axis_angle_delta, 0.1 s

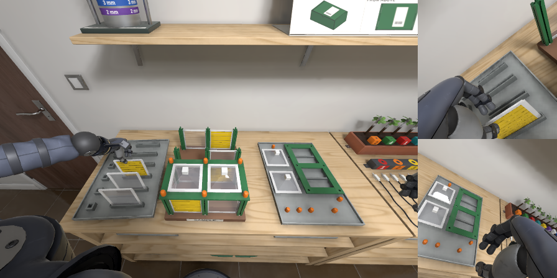R 421 -371 351, 1 0 -100, 100 1 1, 18, tips 15 30 125, 24 63 125, 6 64 125, -10 40 66, -21 39 60. L 422 498 167, 0 0 -100, -94 -35 0, 21, tips 15 -29 125, 23 -65 126, 6 -64 125, -10 -40 66, -21 -39 60. Base. Head 18 44. Camera 128 25 692, 68 22 -70, 31 -95 0

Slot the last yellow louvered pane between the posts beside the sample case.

right position: 0.0 0.0 0.0; gripper: 1.8; middle: 0.0 0.0 0.0; ring: 0.0 0.0 0.0; little: 0.0 0.0 0.0
left position: 0.0 0.1 -1.5; rotation: -0.43 -0.28 0.86 0.1; gripper: 1.9; thumb: 0.0 -0.3 0.0; index: 0.0 0.3 0.0; middle: 0.0 0.2 0.1; ring: 0.0 0.0 0.0; little: 0.1 0.0 0.0
base: 0.0 0.0 0.0
head: -0.1 0.0
